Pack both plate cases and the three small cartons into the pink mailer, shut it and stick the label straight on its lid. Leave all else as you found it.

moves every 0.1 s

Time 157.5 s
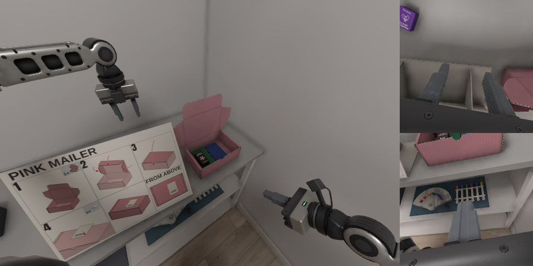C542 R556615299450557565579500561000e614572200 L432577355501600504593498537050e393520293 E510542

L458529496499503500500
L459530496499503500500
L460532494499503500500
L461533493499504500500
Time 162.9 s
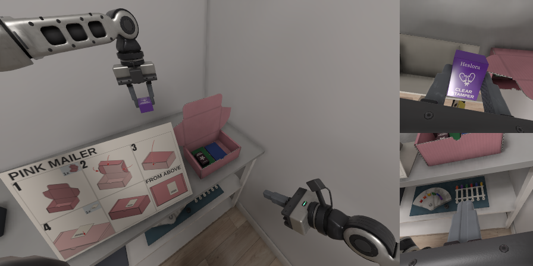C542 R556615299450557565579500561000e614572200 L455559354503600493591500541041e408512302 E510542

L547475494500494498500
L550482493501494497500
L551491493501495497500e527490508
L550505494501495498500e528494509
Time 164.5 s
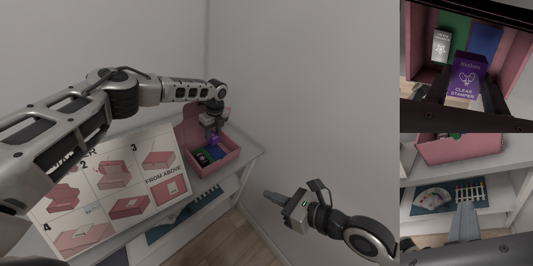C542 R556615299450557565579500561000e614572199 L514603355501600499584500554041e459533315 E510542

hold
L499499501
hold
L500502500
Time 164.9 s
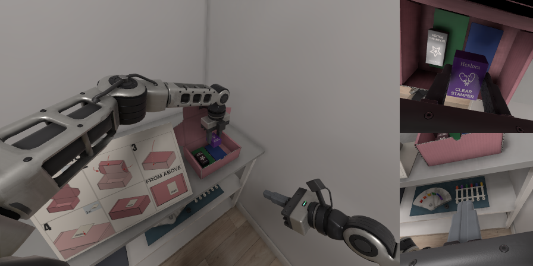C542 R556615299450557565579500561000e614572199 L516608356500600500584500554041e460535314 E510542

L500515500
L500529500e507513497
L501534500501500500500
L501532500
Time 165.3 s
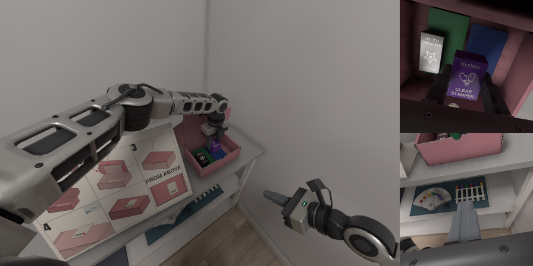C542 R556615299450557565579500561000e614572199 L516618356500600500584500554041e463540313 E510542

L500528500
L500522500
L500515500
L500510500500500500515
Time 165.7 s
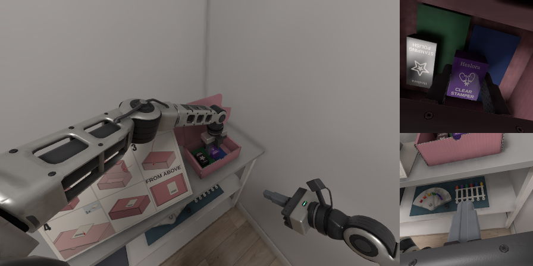C542 R556615299450557565579500561000e614572199 L516628356500600500584500554041e466547311 E510542

hold
L500501500
hold
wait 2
L499477500
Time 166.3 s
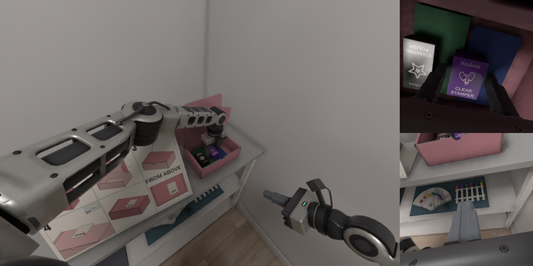C542 R556615299450557565579500561000e614572200 L516629356500600500584500554056e466548311 E510542

L498454499
L494446498499501501500e481463508
L490448495497501501500e482464506
L488448495497501501500
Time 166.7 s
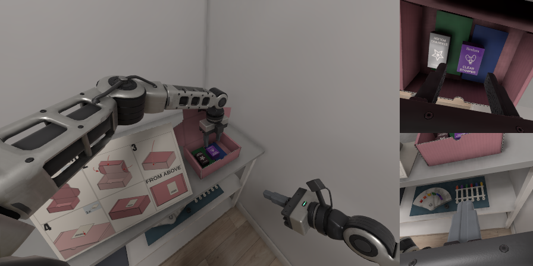C542 R556616299450557565579500561000e614572200 L514608355499600499585501553056e458534315 E510542

L486448495497501501500
L484448495497501501500
L482449494497501501500
L478450495497501501500e480472496
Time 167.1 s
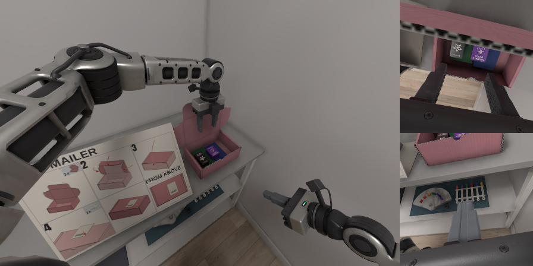C542 R556616299450557565579500561000e614572200 L507585353498600495585504552056e449521315 E510542

L474452495e477472494
L469455496498500500500e473476493
L464459497
L458467499499500499500
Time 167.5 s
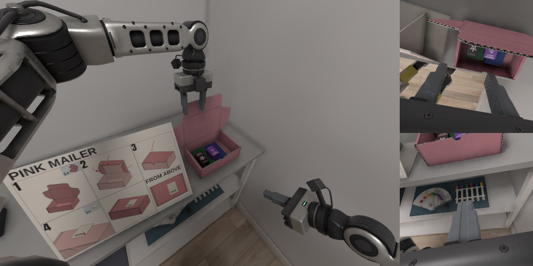C542 R556615300450557565579500561000e614572200 L493564351498600493586506551056e436510312 E510542

L454475500
L450485502499500499500
L449493503e463499487
L448501504e465502486
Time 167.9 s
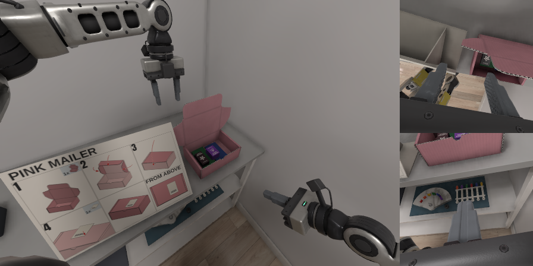C542 R556615299450557565579500561000e614572199 L471557352500600492586504551056e419508307 E510542

L448506505499500499500e467506486
L448511505
L449514505499501500500
L450517504
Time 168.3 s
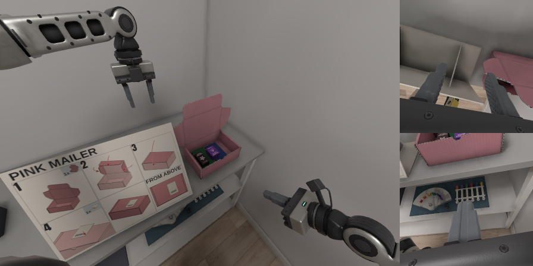C542 R556615299450557565579500561000e614572200 L448561354501600491586504550056e405513301 E510542

L450518504499501500540
L450519504498502500540
L451519503498502501528e486508490
L451520501499502501500e486507489
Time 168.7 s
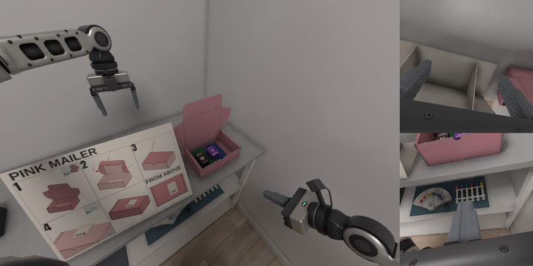C542 R556615299450557565579500561000e614572199 L426570356500599489587505548102e397518296 E510542

L451519501499503501500e488508490
L450520499499503501500
L450520499499503501500
L451521497499504502500
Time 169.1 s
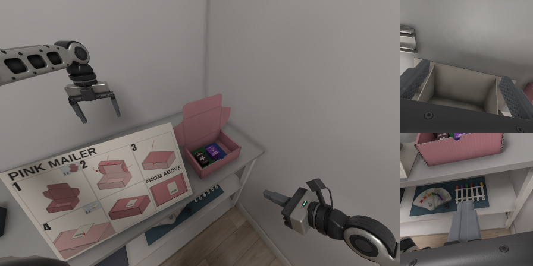C542 R556615300450557565579500561000e614572200 L403578356499599487590507544102e392522292 E510542

L451520496500504502500
L451520494501504502500
L451519493502504502500
L451518491503504502500e490507490
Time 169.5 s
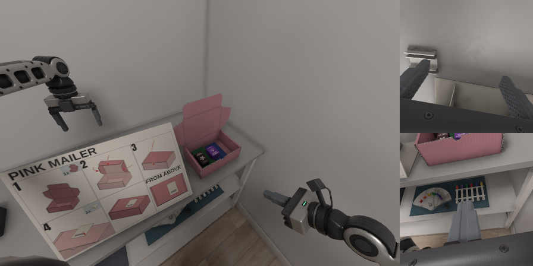C542 R556615299450557565579500561000e614572200 L381587354496599488592509538102e388527288 E510542

L451518490504504502500e490506487
L452518487505504502500e488507483
L452516485506504502500e487508480
L453514483509503502500e485505475
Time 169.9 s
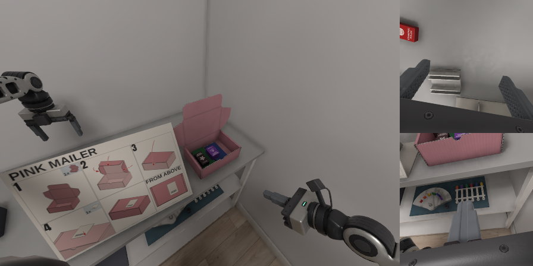C542 R556616299450557565579500561000e614572200 L360595348493600496594508533102e383530282 E510542

L454514481511503502500
L455512478512503502500
L456511476513502503500
L457509475515502503500
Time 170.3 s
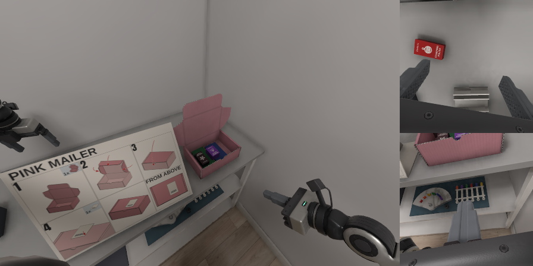C542 R556615299450557565579500561000e614572200 L342600340490599511595506530102e375533267 E510542

L458507473517502502500
L458506472518501502500
L461505473517501502500
L476503483510500501500
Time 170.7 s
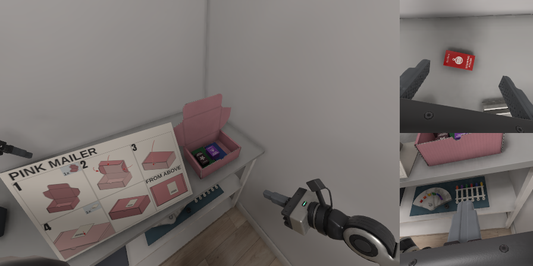C542 R556615300450557565579500561000e614572200 L321604327488591539596501529102e372535251 E510542

hold
hold
hold
L500500500
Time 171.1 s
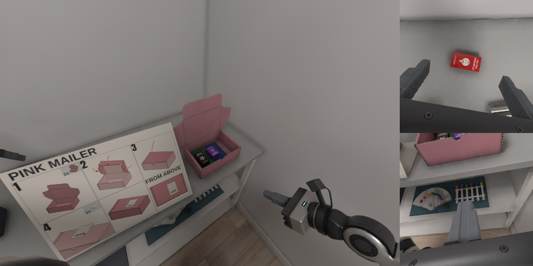C542 R556615299450557565579500561000e614572200 L319604325487590542596500529102e371535250 E510542

R500502500 L500502500e501504499
R500509500e500509500 L500509500e500511498
R500517500e500517500 L500517500e500517499
R500522500e500522500 L500523500e500521500
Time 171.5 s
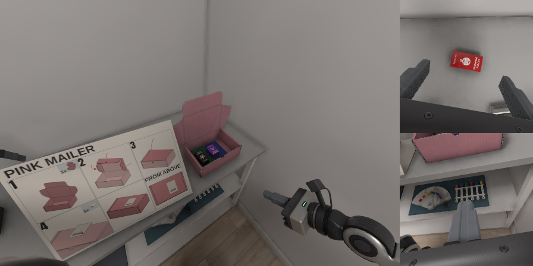C542 R556616299450557565579500561000e614572200 L319604325487590541596500529102e371535250 E510542

R500525500e499523500 L500525501e500522501
R500525500e499522500 L500524501e500521501
R500522501e500521501 L500522500e500520500
R500517500e501520500 L500518500e500520498
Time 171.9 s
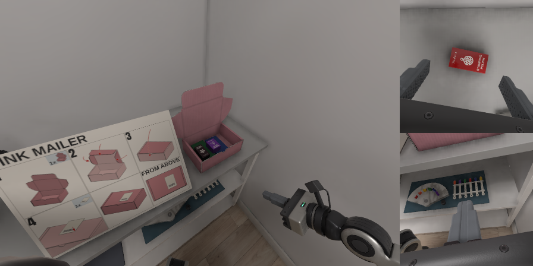C542 R556617300450557565579500561000e614572200 L319606325487590541596500529102e371535251 E510542

R500510500e501514500 L500510500e500516497
hold
hold
L500500500
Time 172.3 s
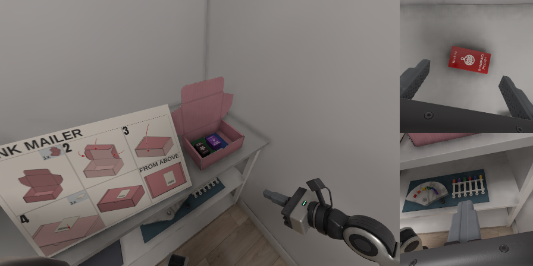C542 R556615300450557565579500561000e614572200 L319604325487590542596500529102e371535250 E510542

hold
hold
L500508505501500500500
L500520512501499500500
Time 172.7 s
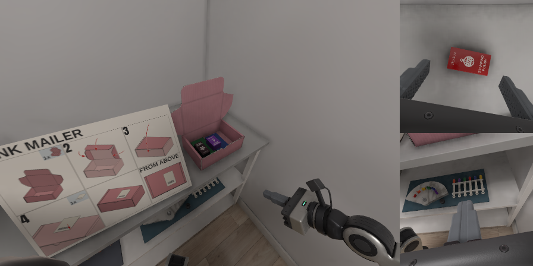C542 R556615300450557565579500561000e614572200 L319607327487590542596500529102e372535252 E510542

R500500500 L499524514
L498522511500499501500
L497518507
L498514505
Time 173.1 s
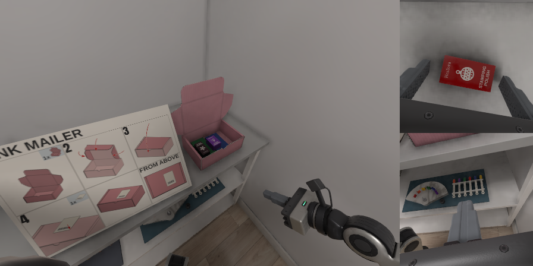C542 R556615300450557565579500561000e614572200 L318616331486590542595500531102e374536264 E510542

L499508504
L500503502e502506501
Le499503497
L500500499500500500460
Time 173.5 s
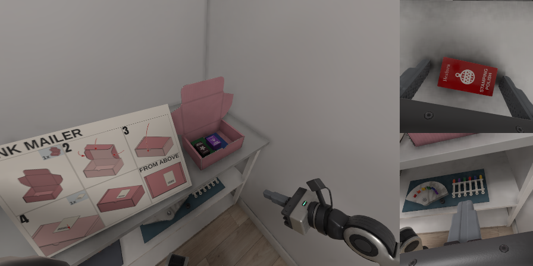C542 R556615300450557565579500561000e614572200 L318617332486590542595500531099e375538266 E510542

L500499501500500500460
L500500500500500500460
L500500499500500500490
L500500499500500500490
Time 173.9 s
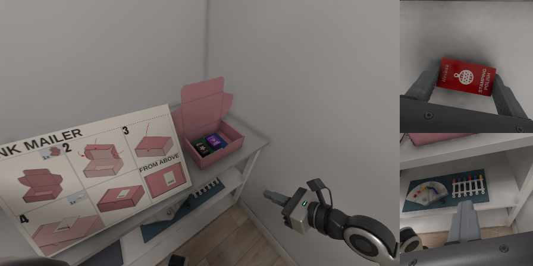C542 R556615300450557565579500561000e614572200 L318617332486590542595500530071e375537266 E510542

L500500500500500500490
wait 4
R500499500 L500499500
R500495500e500494500 L500494500e500494500
R500487500e500486500 L500486500e500486500
